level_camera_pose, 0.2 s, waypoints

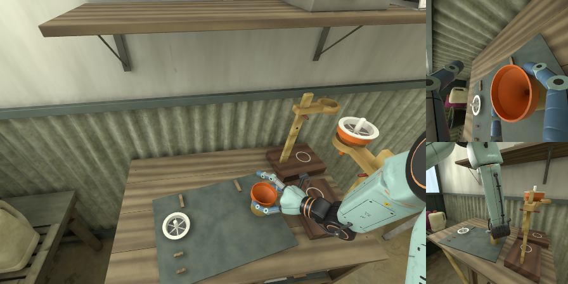R 183 604 400, -63 42 66, 28 91 -31, 107, tips 0 -68 146, 51 27 148, -52 28 148. Base. Head 16 43. Camera 738, 0 68 73, 100 0 0
R546651350437542566528591469107t500500500i500500500m500500500 B500500500 E500500

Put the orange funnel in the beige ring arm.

R546651350437542566528591469092i492499500m508498500 E500501
